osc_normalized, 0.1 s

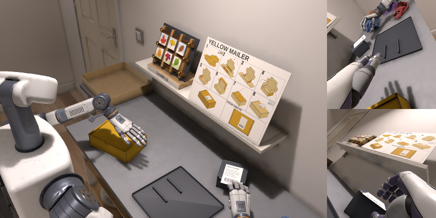R 660 -276 905, 52 65 -55, 35 43 83, 32, tips 15 24 124, 21 70 125, 4 73 125, -12 71 122, -28 73 109. L 464 208 940, 3 -8 -100, -39 92 -9, 30, tips 55 -104 75, 27 -144 97, 4 -153 102, -18 -145 97, -40 -123 85. Base. Camera -44 -760 1899, 49 65 -58, 79 -61 -1

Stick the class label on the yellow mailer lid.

[0.000, 0.000, 0.000, 0.000, 0.000, 0.000, 0.39, 0.000, 0.000, 0.000, 0.000, 0.000, 0.000, 0.000, 0.000, 0.000, 0.000, 0.000, 0.000, 0.000, 0.000, 0.000, 0.000, 0.000, 0.000, 0.000, 0.000, 0.000, 0.39, 0.000, 0.000, 0.000, 0.000, 0.000, 0.000, 0.000, 0.000, 0.000, 0.000, 0.000, 0.000, 0.000, 0.000, 0.000, 0.000, 0.000, 0.000]
